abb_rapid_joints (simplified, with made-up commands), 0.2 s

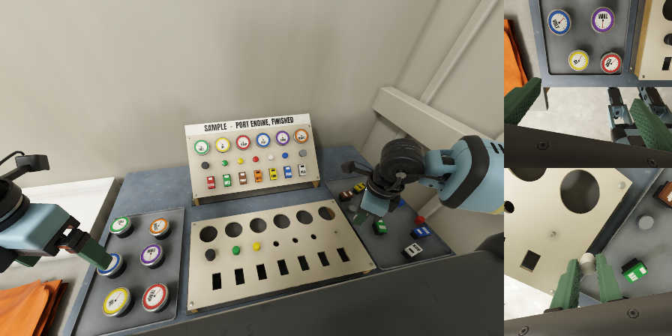R joints 90 79 -91 127 -99 82 4, 333 -364 975, 1 0 -100, 70 -71 1, 20. L joints 97 62 -67 139 104 -104 64, 286 250 1120, -1 0 -100, -24 -97 0, 110. Torso joints 503. Base. Head -11 44. Camera 113 -16 1433, 71 -14 -69, -20 -98 0
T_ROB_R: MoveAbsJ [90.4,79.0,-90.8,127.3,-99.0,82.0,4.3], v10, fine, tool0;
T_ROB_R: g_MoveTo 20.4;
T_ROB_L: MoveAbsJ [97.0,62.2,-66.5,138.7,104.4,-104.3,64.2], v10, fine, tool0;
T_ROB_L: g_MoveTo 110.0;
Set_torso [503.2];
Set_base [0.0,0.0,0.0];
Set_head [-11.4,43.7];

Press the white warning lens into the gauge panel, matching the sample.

T_ROB_R: MoveAbsJ [90.1,71.7,-90.3,129.9,-99.9,83.7,14.1], v300, fine, tool0;
T_ROB_R: g_MoveTo 7.9;
Set_base [0.1,0.1,0.0];
Set_head [-11.4,43.6];
